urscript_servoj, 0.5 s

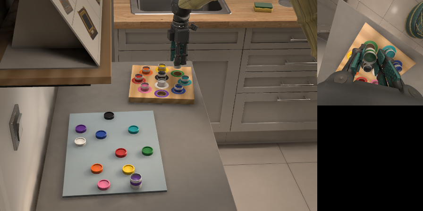R joints 159 21 -55 99 7 -53 -62, 454 -792 958, 0 0 -100, 0 100 0, 32. Torso joints 469. Camera 1083 715 1833, -28 -78 -56, -95 32 3
servoj([2.7707, 0.3660, -0.9614, 1.7208, 0.1284, -0.9195, -1.0797])
rq_move(182)
set_torso([0.469])

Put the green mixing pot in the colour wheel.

servoj([2.7689, 0.3680, -0.9636, 1.7246, 0.1292, -0.9119, -1.0825])
rq_move(254)
